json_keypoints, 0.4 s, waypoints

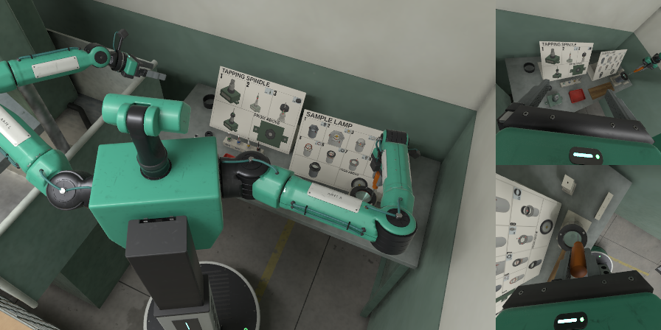R 188 -723 1096, -3 0 -100, -99 -11 3, 25. L 562 42 1345, 23 -78 -58, -85 -45 27, 110. Base. Camera -562 -188 2283, 59 -5 -81, -9 -100 -1
{"right": {"points": [192.0, -722.6, 1215.9, 210.3, -720.5, 1095.2, 165.8, -725.6, 1096.7]}, "left": {"points": [534.1, 136.0, 1414.9, 506.9, 12.8, 1362.8, 617.4, 71.8, 1327.9]}, "base": [0.0, 0.0, 0.000]}

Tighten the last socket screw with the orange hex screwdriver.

{"right": {"points": [201.7, -721.0, 1216.3, 203.3, -714.1, 1096.1, 190.4, -729.4, 1096.7]}, "left": {"points": [533.9, 136.0, 1414.7, 506.9, 12.8, 1362.7, 617.3, 71.8, 1327.8]}, "base": [-0.1, 0.0, 0.000]}
